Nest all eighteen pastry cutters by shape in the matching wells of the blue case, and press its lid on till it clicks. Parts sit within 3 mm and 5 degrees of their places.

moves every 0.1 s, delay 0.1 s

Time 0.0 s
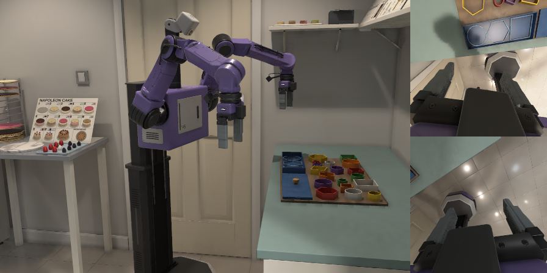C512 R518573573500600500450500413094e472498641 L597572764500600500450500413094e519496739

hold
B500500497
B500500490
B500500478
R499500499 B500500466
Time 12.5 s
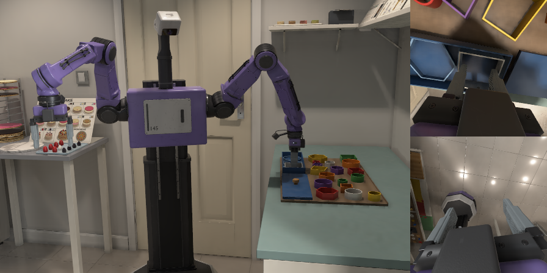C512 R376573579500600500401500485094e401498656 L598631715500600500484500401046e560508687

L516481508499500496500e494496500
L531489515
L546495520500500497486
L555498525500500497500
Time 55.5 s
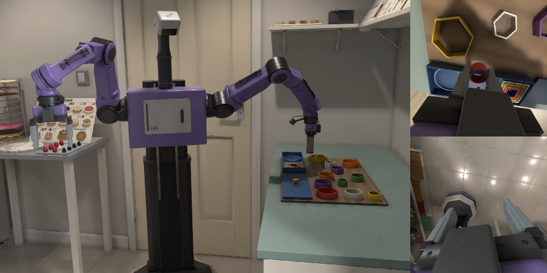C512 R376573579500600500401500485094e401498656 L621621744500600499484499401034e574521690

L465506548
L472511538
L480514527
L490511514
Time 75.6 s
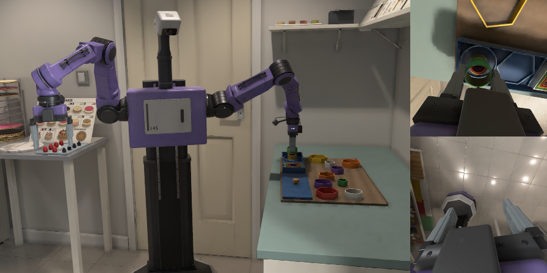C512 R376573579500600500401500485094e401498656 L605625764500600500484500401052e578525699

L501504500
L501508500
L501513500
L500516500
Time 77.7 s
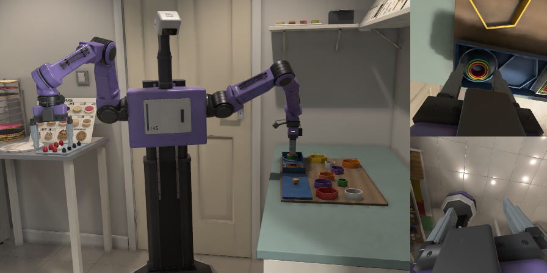C512 R376573579500600500401500485094e401498656 L606628763500600499484499401058e579526700

L506491467e486491476
L510494451500500500513e482490468
L510497441
L511499437
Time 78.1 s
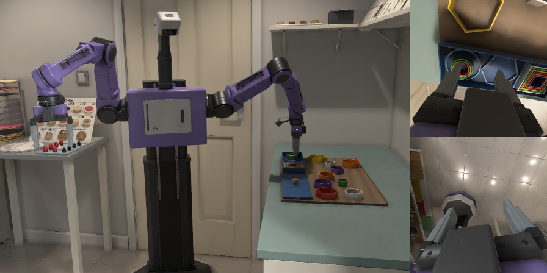C512 R376573579500600500401500485094e401499656 L608624751500600499484499401071e575522693

L511500436
L512500437e478497469
L511500436
L511500436
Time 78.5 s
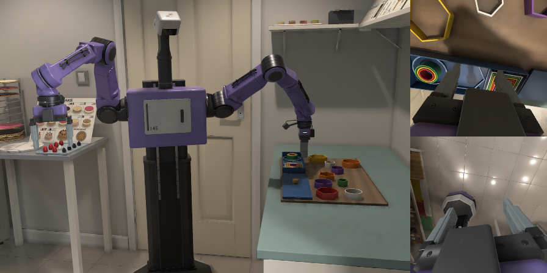C512 R376573579500600500401500485094e401498656 L613624729500600499484499401071e568519681

L511500435
L512499436e481504477
L512500437
L512500437
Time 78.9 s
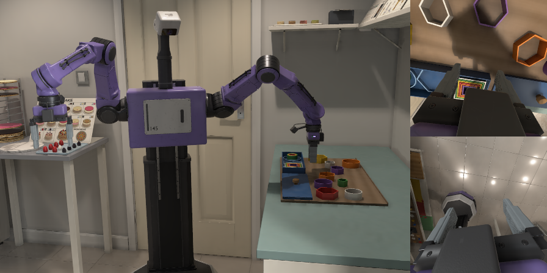C512 R376573579500600500401500485094e401498656 L618624707500600499484500401071e561520672

L511500436
L511499436500500500500e487510482
L511499436e490513483
L512500436e492515484
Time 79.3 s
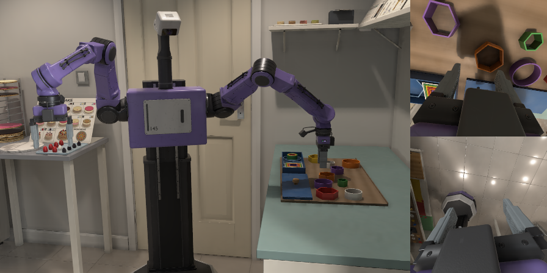C512 R376573579500600500401500485094e401498656 L622624684500600500484500401071e556523665

L512500436e496515488
L512500436e498517489
L511500436e501518491
L511500436e504520492
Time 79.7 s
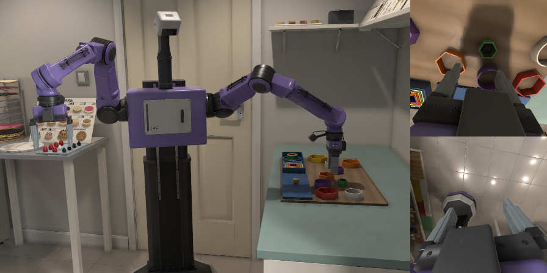C512 R376573579500600500401500485094e401498656 L627624662500600500484500401071e554528660

L511500436e507522494
L512500438e510525496
L512500440e514528499
L510501448e515528501
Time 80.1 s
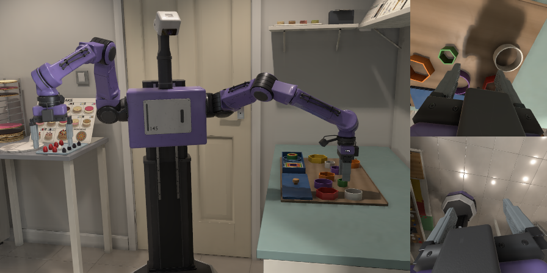C512 R376573579500600500401500485094e401498656 L632624640500600500484500401071e556536657

L508504459
L505505474
L503503487
hold
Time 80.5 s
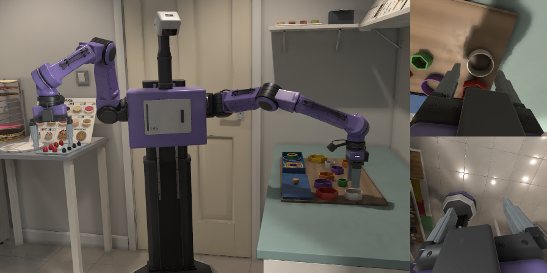C512 R376573579500600500401500485094e401499656 L635626626500600500484500401071e561546658

hold
hold
L501509500
L501519500
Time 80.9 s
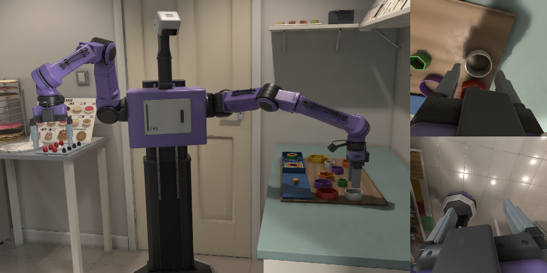C512 R376573579500600500401500485094e401499656 L635626625500600499484500401071e561546658

L501525501
L501523501
L500516500
L500510500
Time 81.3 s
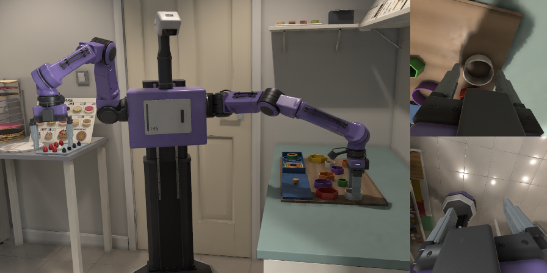C512 R376573579500600500401500485094e401499656 L635634625500600500484500401071e563551659

L499505499
L500503500500501500484
L500502500
hold
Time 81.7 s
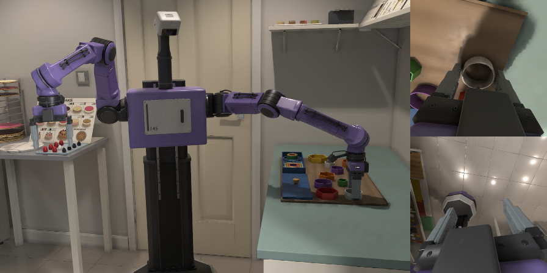C512 R376573579500600500401500485094e401499656 L635636625500600500484500401061e563553659

hold
hold
L500501500500499500491
hold
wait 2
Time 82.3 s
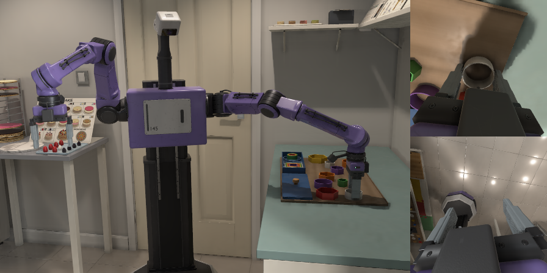C512 R376573579500600500401500485094e401499656 L635636625500600500484500401061e563553659

L500487500
L500473501
L499461504e491472499
L497461511e488471498
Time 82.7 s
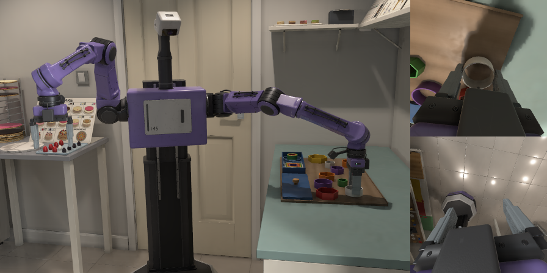C512 R376573579500600500401500485094e401499656 L635631625500600499484499401061e563550659

L494471526e485469497
L492483542e483467498
L490493555e483467501
L489497562e486470503
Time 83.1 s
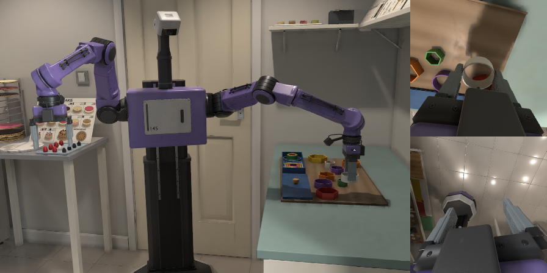C512 R376573579500600500401500485094e401498656 L633621635500600499484499401061e558539658

L489500565e489475505
L488500566e492477507
L488500565e496480509
L488500565e498481510
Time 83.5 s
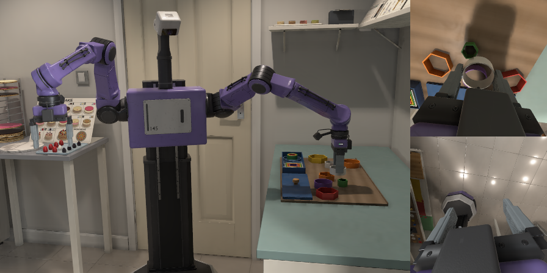C512 R376573579500600500401500485094e401498656 L628621657500600499484499401061e553529659

L488501565e502484511
L489501566e505486513
L489500565e507487514
L489500565e509488516
